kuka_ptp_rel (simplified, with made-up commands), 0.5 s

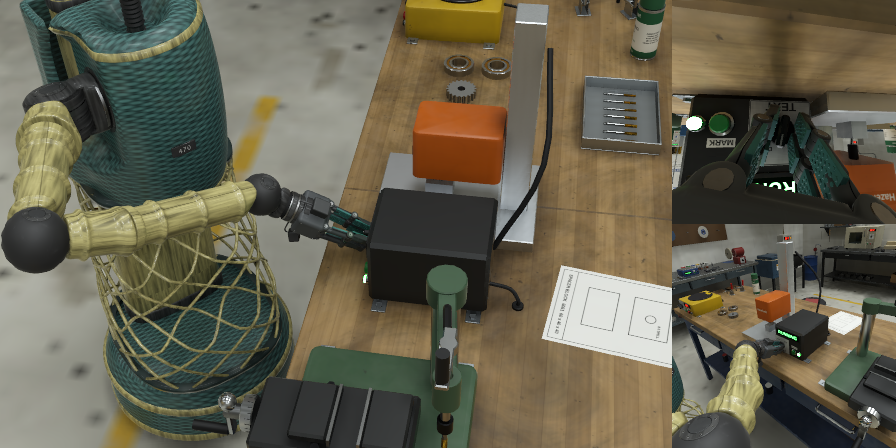R joints 103 26 69 127 -157 -43 104, 631 193 58, 53 70 -48, -68 69 25, 23. Torso joints 557. Camera 1896 -609 1476, -63 37 -68, 55 84 -5

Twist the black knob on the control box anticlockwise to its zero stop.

PTP_REL {A1 1.22, A2 -0.98, A3 -0.93, A4 0.06, A5 0.15, A6 -1.40, A7 -1.23}
GRIP(0.4)
